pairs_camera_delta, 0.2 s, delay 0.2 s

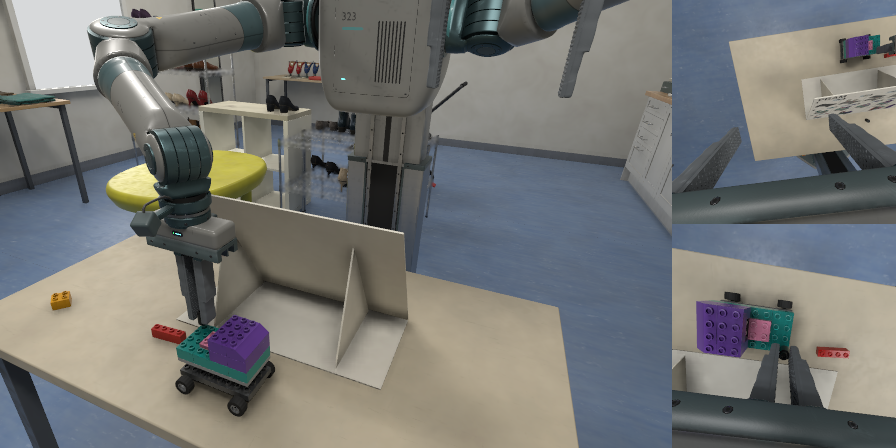R -216 142 633, -3 90 42, -92 -19 34, 15. L 180 -160 439, -3 91 42, -92 -19 34, 128. Base. Camera 1249, 3 -91 -42

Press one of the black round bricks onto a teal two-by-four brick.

R: position x=+0 y=+7 z=+4 rotation rx=-0.1 ry=+0.0 rz=+0.0 grip=-15 | L: position x=+0 y=+0 z=+0 | base forward=+0 left=+0 turn_left=+0.0
